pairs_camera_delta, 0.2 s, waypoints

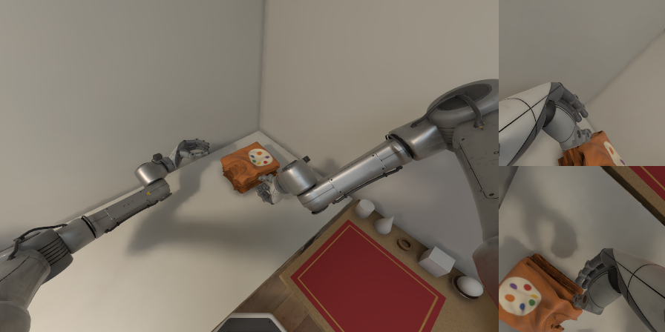R 50 63 724, -57 -24 78, 25 86 45, 19, tips 16 33 134, 25 68 135, 6 68 135, -11 68 131. L -181 -71 794, 97 -5 24, 19 76 -62, 22, tips 15 -31 134, 25 -69 135, 6 -70 135, -11 -70 132. Base. Head 0 46. Camera 671, 0 -69 -72

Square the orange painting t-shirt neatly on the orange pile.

R: position x=+2 y=+0 z=-4 rotation rx=-0.6 ry=+1.1 rz=+0.4 grip=-1 thumb thumb_x=+0 thumb_y=+0 thumb_z=+0 index index_x=+0 index_y=+0 index_z=+0 middle middle_x=+0 middle_y=+0 middle_z=+0 ring ring_x=+0 ring_y=+0 ring_z=+0 | L: position x=+0 y=+0 z=+0 grip=+1 thumb thumb_x=+0 thumb_y=+0 thumb_z=+0 index index_x=+0 index_y=-1 index_z=+0 middle middle_x=+0 middle_y=+0 middle_z=+0 ring ring_x=+0 ring_y=+1 ring_z=+0 | base forward=+0 left=+0 turn_left=+0.0
